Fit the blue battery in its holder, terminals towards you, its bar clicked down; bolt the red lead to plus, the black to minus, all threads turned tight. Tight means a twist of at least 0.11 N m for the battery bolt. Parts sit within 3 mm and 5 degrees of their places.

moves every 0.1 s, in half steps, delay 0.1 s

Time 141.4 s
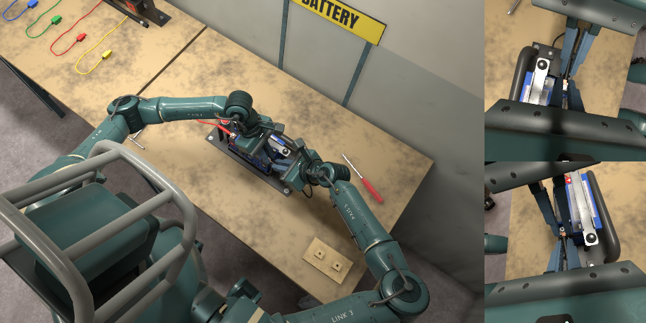C567 R516745353443570543559499580009e566684260 L510743355530589466426500433010e419707373

L496500498500580500506
L500502502500492500500
L504502504502418500500
L504500506502390498500e436528502
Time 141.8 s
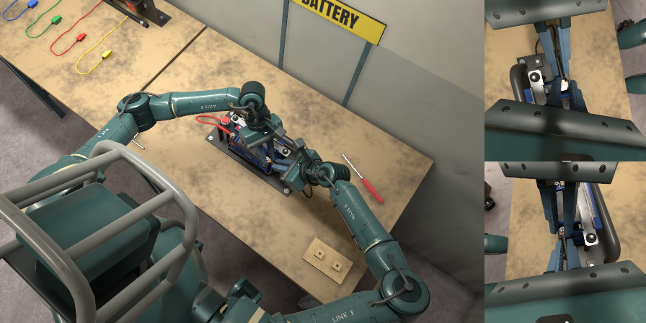C567 R516745353443570543559499581009e567683260 L510743355528589465423499437016e420706373

L506498506502388498500
L504500506500388500500
L502500504498408500493
L500500500498488500500
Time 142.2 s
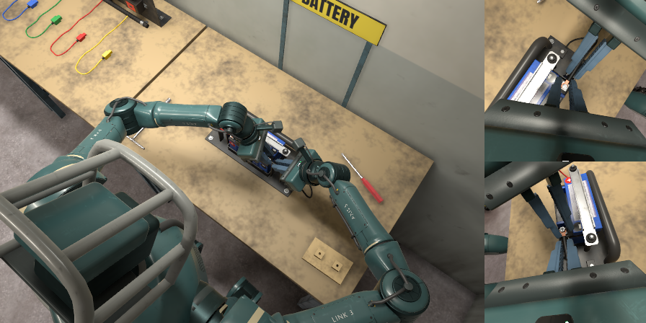C567 R516745353443570543559499580009e566683260 L511743356545589495488500401013e414710372

L500502496500568500500
L498502496500604500500
L496502496500612500500e542480502
L496502496500614500497
